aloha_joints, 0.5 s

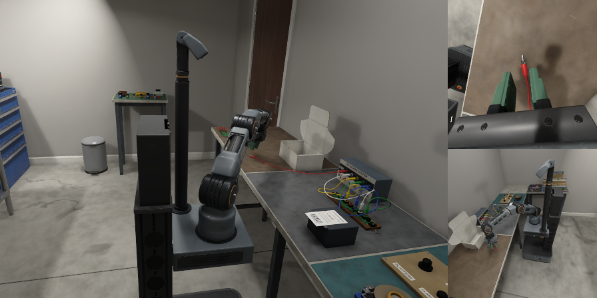R joints -56 49 51 14 75 -71, 365 535 71, -14 21 -97, 82 57 1, 24. Torso joints 393. Base. Camera -145 -886 598, 22 91 -35, 98 -21 6
[-0.983, 0.848, 0.895, 0.237, 1.307, -1.247, 0.26, 0.393, 0.000, 0.000, 0.000]

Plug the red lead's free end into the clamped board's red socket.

[-0.976, 0.869, 0.989, 0.245, 1.194, -1.270, 0.26, 0.393, 0.000, 0.000, 0.000]
